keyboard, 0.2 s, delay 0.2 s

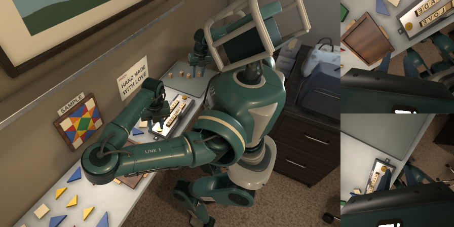R 143 648 888, 0 100 0, 99 0 17, 35. L -64 647 528, -1 100 0, 97 1 23, 35. Base. Camera 802, -1 73 68, 100 1 0

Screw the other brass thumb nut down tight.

esc
